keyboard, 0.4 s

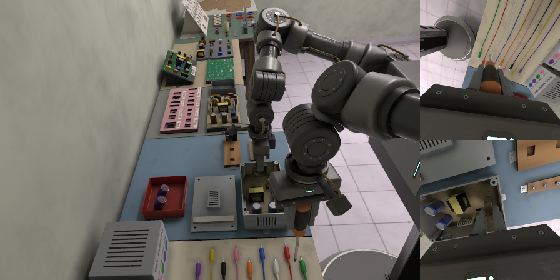R 94 702 757, 0 100 0, 3 0 100, 14. L 124 510 386, 0 100 0, -99 0 -14, 29. Camera 782, -6 61 79, 100 10 0

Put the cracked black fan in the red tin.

R> a24 r52 s1 j7 x14 L> x29
